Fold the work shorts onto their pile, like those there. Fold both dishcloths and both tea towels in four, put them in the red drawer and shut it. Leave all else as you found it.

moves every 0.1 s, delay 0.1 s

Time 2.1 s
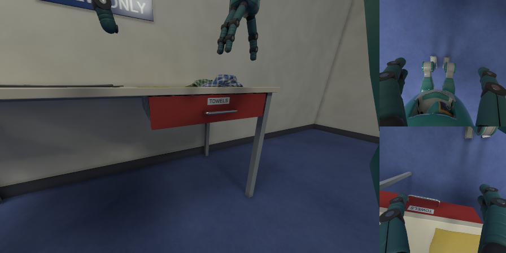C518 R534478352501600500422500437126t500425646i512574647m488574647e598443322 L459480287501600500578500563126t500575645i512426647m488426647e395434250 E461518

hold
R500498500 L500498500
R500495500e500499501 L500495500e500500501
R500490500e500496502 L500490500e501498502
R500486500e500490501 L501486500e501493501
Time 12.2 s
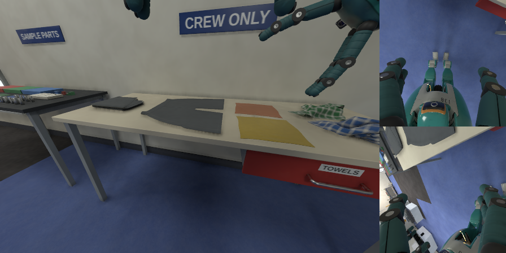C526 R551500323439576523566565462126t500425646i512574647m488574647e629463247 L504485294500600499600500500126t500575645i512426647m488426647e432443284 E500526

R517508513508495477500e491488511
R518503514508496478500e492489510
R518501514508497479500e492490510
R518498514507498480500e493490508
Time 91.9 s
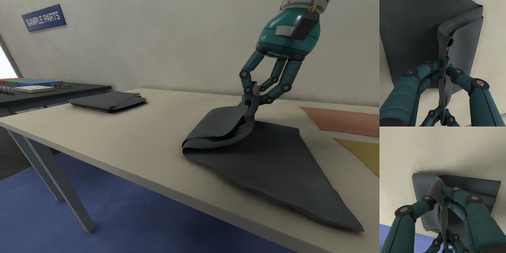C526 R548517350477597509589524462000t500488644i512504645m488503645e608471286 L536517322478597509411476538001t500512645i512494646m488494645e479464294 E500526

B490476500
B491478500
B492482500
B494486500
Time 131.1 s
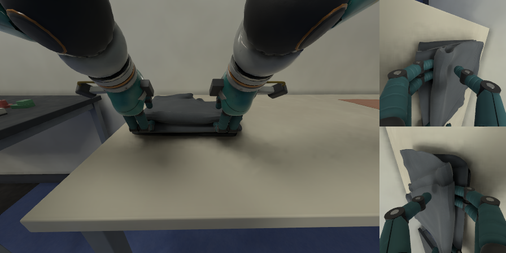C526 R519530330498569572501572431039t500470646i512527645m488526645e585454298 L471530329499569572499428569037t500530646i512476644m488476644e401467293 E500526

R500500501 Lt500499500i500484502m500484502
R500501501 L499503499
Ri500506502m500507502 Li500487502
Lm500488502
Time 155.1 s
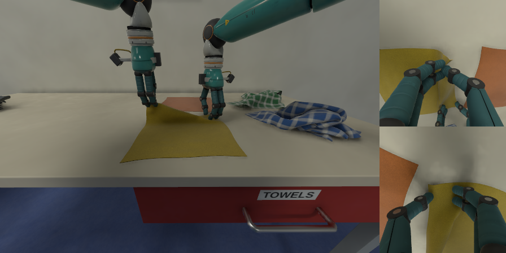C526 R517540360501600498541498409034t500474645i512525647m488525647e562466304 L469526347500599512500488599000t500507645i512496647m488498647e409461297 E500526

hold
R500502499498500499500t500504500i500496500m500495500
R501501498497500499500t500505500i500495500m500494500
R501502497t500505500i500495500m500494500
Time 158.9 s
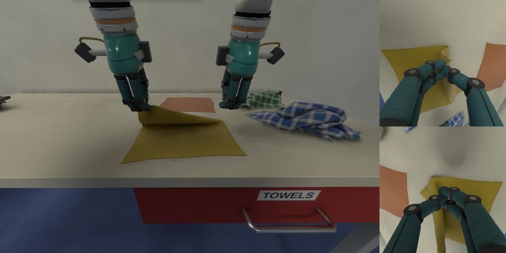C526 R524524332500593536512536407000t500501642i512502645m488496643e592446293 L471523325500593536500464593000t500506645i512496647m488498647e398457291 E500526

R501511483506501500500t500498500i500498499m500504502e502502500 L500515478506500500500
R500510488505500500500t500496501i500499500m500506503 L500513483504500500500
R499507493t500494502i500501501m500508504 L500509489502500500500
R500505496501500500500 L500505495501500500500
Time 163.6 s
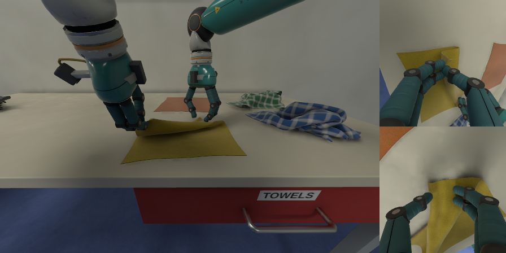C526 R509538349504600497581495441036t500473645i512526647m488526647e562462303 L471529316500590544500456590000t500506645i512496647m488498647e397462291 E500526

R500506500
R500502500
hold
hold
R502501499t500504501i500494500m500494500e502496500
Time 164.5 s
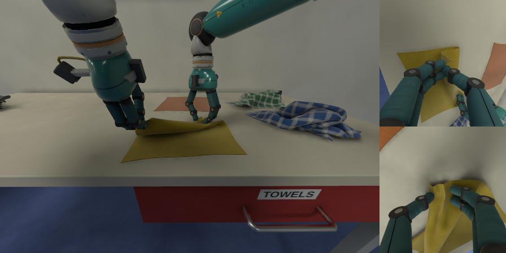C526 R510540348504600497581495441027t500477646i512520647m488520647e562462304 L471529316500590544500456590000t500506645i512496647m488498647e397461291 E500526

R503502498i500494500m500494500 L500500500
R503502498t500506500i500494500m500494500
R504502497t500506500i500494500m500494500
R504502497t500507499i500494499m500494499
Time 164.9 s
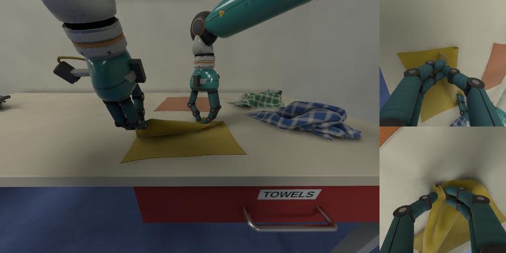C526 R511540348504600497581495441013t500483646i512513647m488513647e564462304 L471529316500590544500456590000t500506645i512496647m488498647e397461291 E500526

R503502497t500507499i500494499m500494499
R503502498t500506500i500494500m500494500
R503502498t500505500m500495500
Rt500505500i500495500m500494500
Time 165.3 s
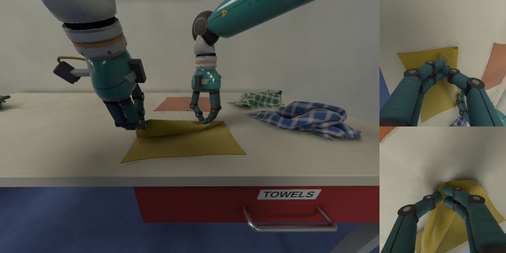C526 R512540347504600497581495441000t500489646i512507647m488507647e566461303 L471529316500590544500456590000t500506645i512496647m488498647e397461291 E500526

Rt500502499i500494499m500493499
Rt500505498i500496498m500496498
Rt500510496i500493497m500493497
R501503500500500500500t500514494i500491495m500491495
Ri500491496
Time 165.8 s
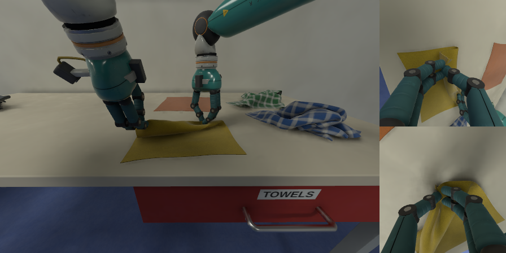C526 R512540346504600497581495441000t500490646i512505647m488505647e566461303 L471529316500590544500456590000t500506645i512496647m488498647e397461291 E500526

hold
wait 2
R501501499
R501499499
R500496500
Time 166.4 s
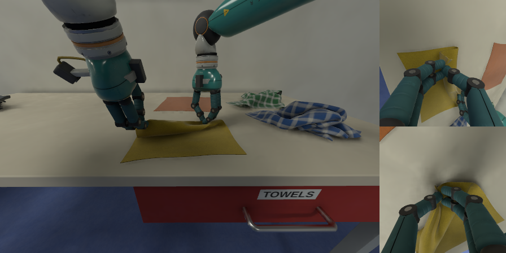C526 R512540346504600497581495441000t500491646i512505647m488504647e566461303 L471529316500590544500456590000t500506645i512496647m488498647e397461291 E500526

R500493500
R500491500
R500491500
R500493500
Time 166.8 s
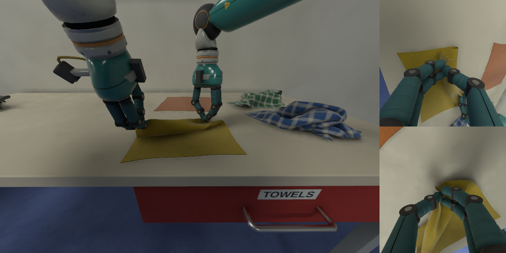C526 R512537346504600497581495441000t500491646i512505647m488504646e567460303 L471529316500590544500456590000t500506645i512496647m488498647e397461291 E500526

R500496500
hold
hold
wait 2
R501495500501503501500 L500499501t500475484i500522488m500520488
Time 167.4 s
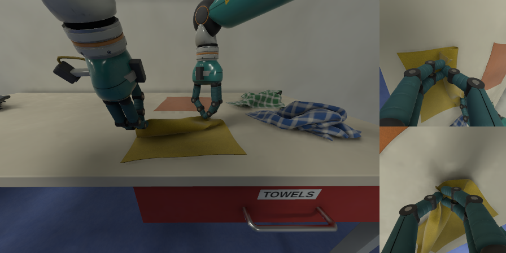C526 R512535346504600497581495441000t500491646i512505647m488504646e567459303 L471529316500590544500456590000t500506645i512496647m488498647e397461291 E500526

R503489499503507501500 L500498503499500500500t500479488i500519491m500517491
R505484497506510502500 L500496505t500482490i500516492m500514492
R505482496507512502500 L500496505t500484492i500515493m500513493
R506483495507514503500 L501497504499500500500t500485493i500513494m500512494
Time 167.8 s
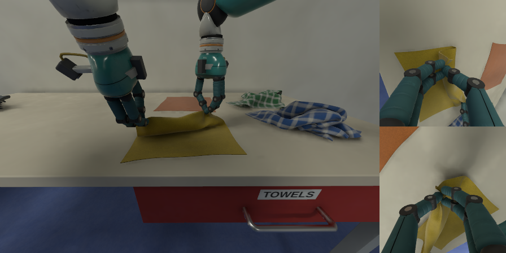C526 R514529346501600505571502430000t500491646i512505647m488504646e573453302 L471527318500590543500457590000t500506645i512496647m488498647e397460291 E500526

R506486493507514503500 L500498503t500486493m500511494
R506489491507514503500 L500498502t500487494i500512495m500510495
R506491490507514502500 L500498502499500500500t500488494
R506492489507513502500 Li500511495
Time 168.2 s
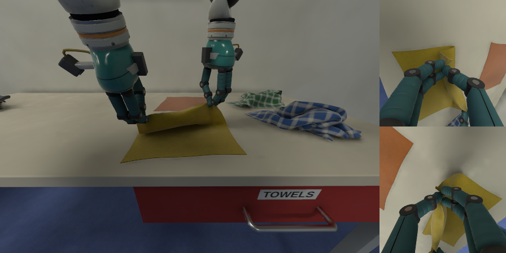C526 R517523342500599516554514417000t500492646i512505647m488504646e581448299 L471526319500591542500458591000t500507646i512496648m488498647e397459291 E500526

R506495488507513503500 Lt500488495m500509496
R506498488507514504500e513491493 L500500500500499500500t500489495
R506501487507514504500 L501500499
R506504484508513504500 L501501498501499499500
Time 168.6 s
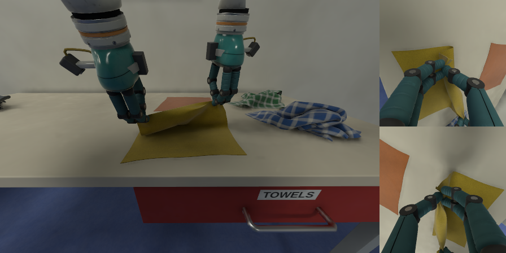C526 R519522337499596528535527410000t500492646i512505647m488504646e587444296 L471527319500591542499458591000t500507646i512496648m488498647e398459291 E500526

R507508481508513504500 L500503496501498499500
R507509479508513504500 L500503495501498499500
R507511478508512504500 L500504494501498499500
R506510482506510504500 L500504495
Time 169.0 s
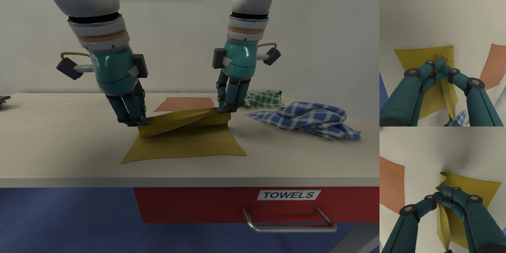C526 R522526329499592539518538409000t500492646i512505647m488504646e590445294 L471528317500590543496457590000t500507646i512496648m488498647e397460291 E500526

R504507488503507503500 L500503497501499500500
R502504495501503501500
hold
hold
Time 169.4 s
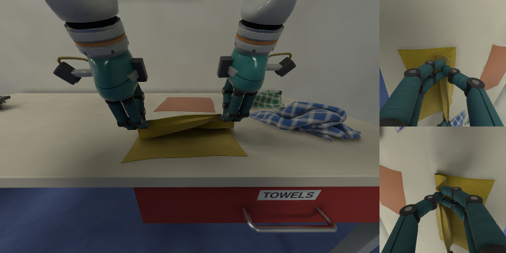C526 R523528325499590543510543410000t500492646i512505647m488504646e592447294 L471529316500590544495456590000t500507646i512496648m488498647e398462291 E500526

R501500500
Re498498500 L500500499
R501503497501500500500 L500503496
R501506493 L500506492501499500500
R501510489502500500500 L500509488502498499500
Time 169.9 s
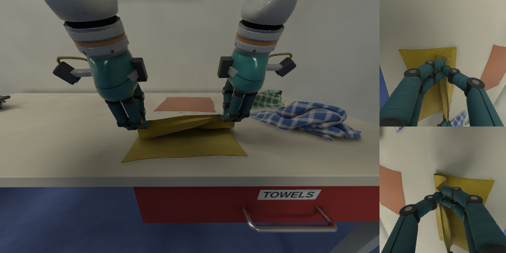C526 R523529324499590544510544411000t500492646i512505647m488504646e592447294 L471529315500590544495456590000t500507646i512496648m488498647e398462292 E500526

R501513486 L500512485502498499500
R501514485502500500500 L500513484502498499500
R501514485503501500500e494508504 L500513484502499499500
R501511488e495506503 L500510487502499500500
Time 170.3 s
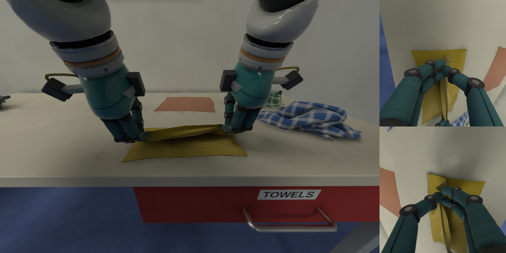C526 R523533319499589546510546412000t500492646i512505647m488504646e592451295 L471534309500589546492454588000t500507646i512496648m488498647e399467292 E500526

R500507493 L499507492501499500500
R501504497 L500503496
hold
L499500500
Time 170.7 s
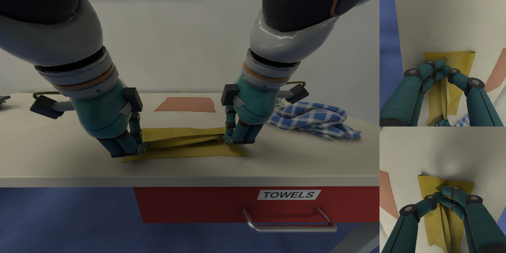C526 R523537315499588548509548413000t500492646i512505647m488504646e591453296 L472537305500588548491452587000t500507646i512496648m488498647e400470293 E500526

hold
R500500499 L499501499
R501500496500500502500 L500501496500500503500
R502500493500501504500 L501500493500501505500e512497507
R502500494 L501499494
hold
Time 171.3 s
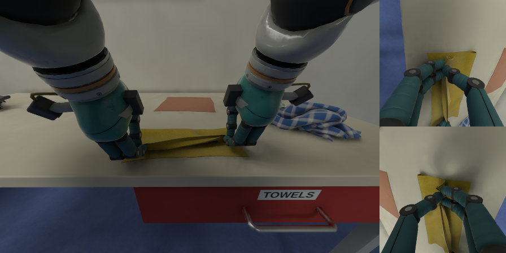C526 R524537313497588548507548412000t500492646i512505647m488504646e592454295 L472537303497588548494452587000t500507646i512496648m488498647e403470294 E500526

hold
hold
R501500500499500500500 L499501500499500500500i500510495
R501500501495500500500t500508496i500494497m500495498 L499500501495500500500t500492496i500507496m500505496
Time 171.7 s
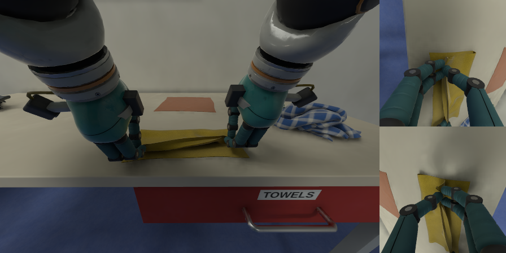C526 R524537313497588548507548412000t500492646i512505647m488504646e593454295 L472537303497588548494452587000t500507646i512496648m488498647e403470294 E500526

R501499501491500499500t500498498i500504498m500505499 L499500501490499500500t500503498i500496498m500494498
R500499501489500499500t500488499i500514499m500515500 L499500501488499499500t500514499i500485499m500484499
R500499501488500499500t500485500i500517500m500517500 L500499501488500499500t500516500i500483500m500482500
R499499501488500500500i500514501m500514501 L500499501489500499500t500513501i500486501m500485501
